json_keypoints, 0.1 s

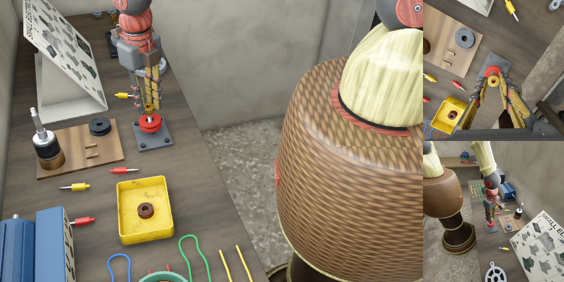R 510 -230 107, 0 -1 -100, -63 -78 0, 29. Camera 309 561 699, 4 -74 -67, -100 -4 -1
{"arm": {"points": [509.2, -229.1, 227.4, 525.2, -210.9, 107.3, 494.1, -249.2, 107.5]}}

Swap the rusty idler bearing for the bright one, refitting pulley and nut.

{"arm": {"points": [508.9, -229.0, 226.4, 522.3, -214.2, 106.3, 496.3, -246.0, 106.5]}}
